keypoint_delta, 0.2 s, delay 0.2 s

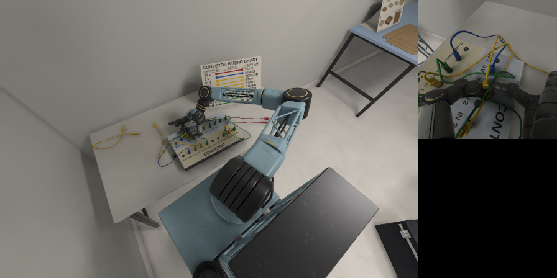R -133 904 595, -45 68 -58, -79 0 62, 24, tips 0 -25 158, 30 124 158, 0 22 160, -30 118 163. Base. Head -37 58. Camera 971, 0 85 53, 100 0 0

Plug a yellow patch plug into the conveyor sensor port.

R487418531523515506512515505t500500499i500501499m500501500r500507494 B500500500
